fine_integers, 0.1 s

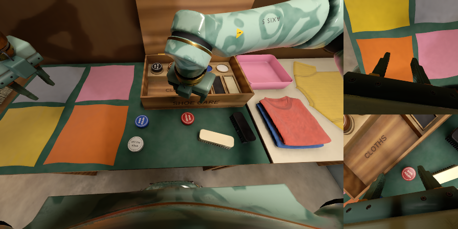R 454 -76 896, 27 -15 -95, -50 -87 0, 77. L 460 377 942, 7 20 -98, 94 -35 -1, 50. Base. Head -3 60. Camera 205 -3 1199, 50 -2 -87, -5 -100 0
45393,-7554,89581,29267,-7768,4690,7698,46009,37707,94158,-24645,-17106,-2612,4969,0,0,0,-464,10486

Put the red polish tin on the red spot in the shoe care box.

42797,-7868,86007,29222,-7776,4534,7698,45999,37702,94145,-24639,-17103,-2624,4969,-1,13,0,-464,10475
